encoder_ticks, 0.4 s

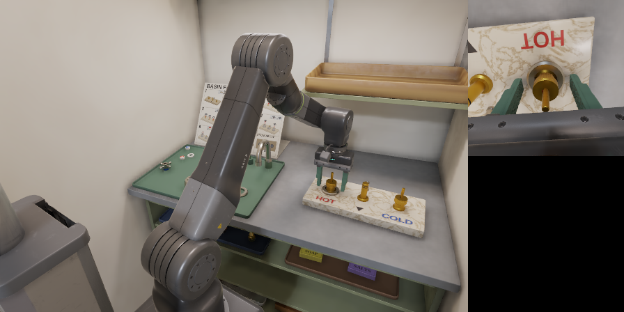R joints 4 47 72 0 61 -9, 626 -110 55, 0 0 -100, -9 100 0, 67. Torso joints 438. Camera -201 -345 609, 70 53 -47, 58 -81 -6
2098,2583,2868,2044,2741,1944,67,438

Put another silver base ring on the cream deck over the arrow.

2072,2512,2844,2045,2837,1970,67,438
